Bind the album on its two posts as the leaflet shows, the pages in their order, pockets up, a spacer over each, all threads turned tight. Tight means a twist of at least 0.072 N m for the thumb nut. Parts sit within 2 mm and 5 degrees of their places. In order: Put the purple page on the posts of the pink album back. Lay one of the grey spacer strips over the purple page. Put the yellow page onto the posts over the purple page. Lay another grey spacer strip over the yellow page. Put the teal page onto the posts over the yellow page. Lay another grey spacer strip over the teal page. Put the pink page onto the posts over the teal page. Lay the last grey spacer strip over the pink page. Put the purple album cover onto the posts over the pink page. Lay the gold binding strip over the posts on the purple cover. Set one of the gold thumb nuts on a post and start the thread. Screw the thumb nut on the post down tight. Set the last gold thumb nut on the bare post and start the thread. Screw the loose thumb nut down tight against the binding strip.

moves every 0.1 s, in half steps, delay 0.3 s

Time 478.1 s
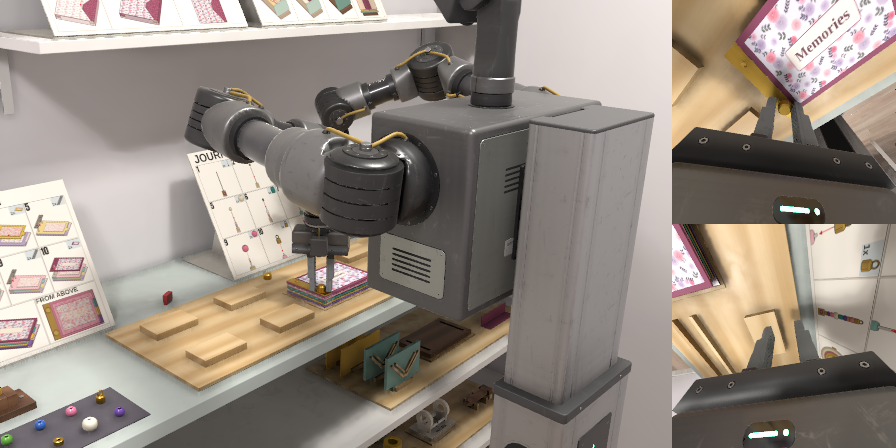C519 R501646662500600500426501567029e556551653 L497653592500600500600500490023e454561555

hold
L499500498500508500500
L499500498501546502500
L499500498501588502500e507478504
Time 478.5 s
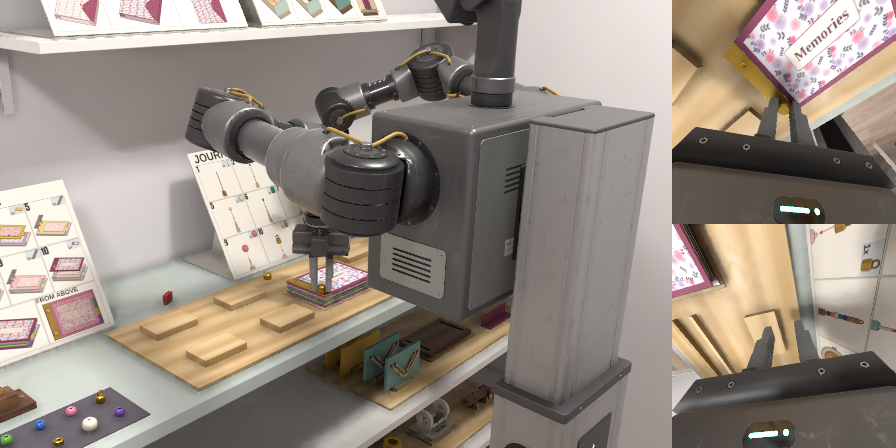C519 R501646662500600500426501567029e556551653 L497653592500600500600500490017e454561555

L500500500500610500500
L500500500500614500500e512472505
L500500500500614500500
L500500500500614500500
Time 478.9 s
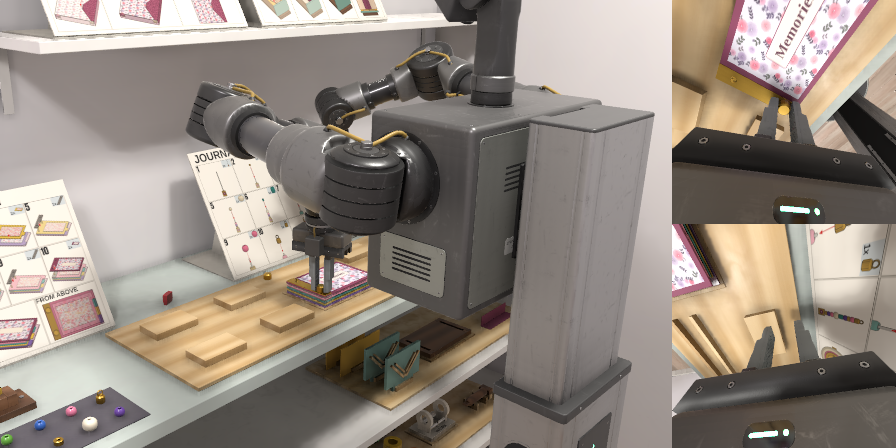C519 R501646662500600500426501567029e556550654 L497653592500600500581500441017e455557556

L500500500500614500500
L500500500501614502500e516472506
L500500500501614502500
L500500500500614500500
